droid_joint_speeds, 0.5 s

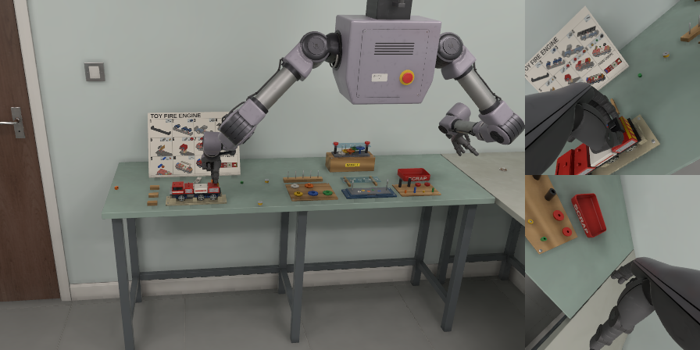R joints -26 41 110 0 -66 6, 321 -551 192, -23 -61 -76, 95 2 -30, 96, tips 15 -12 123, 26 105 124, 5 106 125, -16 106 122, -40 102 103. L joints -26 46 93 42 -30 3, 343 527 100, -1 0 -100, -100 1 1, 21, tips 16 -29 124, 22 -65 125, 5 -65 125, -12 -42 56, -28 -40 52. Torso joints 646. Base. Camera -1591 606 934, 91 -13 -39, -13 -99 2

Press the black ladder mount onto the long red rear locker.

[0.00, 0.00, 0.00, 0.00, 0.00, 0.00, 0.00, 0.000, 0.000, 0.000, 0.000, 0.000, 0.000, 0.000, 0.000, 0.000, 0.000, 0.000, 0.000, 0.000, 0.000, 0.000, 0.05, -0.03, -0.06, 0.09, -0.01, -0.15, 0.93, -0.003, 0.002, 0.001, 0.000, 0.000, 0.000, 0.000, 0.000, 0.000, 0.000, -0.002, 0.000, 0.000, -0.002, -0.003, 0.000, 0.000, 0.000, 0.000]
